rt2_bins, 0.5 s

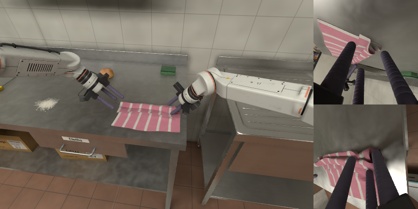R 716 15 901, 28 49 -83, 55 -79 -28, 39. L 695 285 934, 10 -64 -76, 80 51 -32, 59. Camera 141 14 1417, 75 10 -65, 14 -99 0

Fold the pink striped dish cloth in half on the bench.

0 113 121 154 142 119 200 127 128 127 128 128 128 128 125
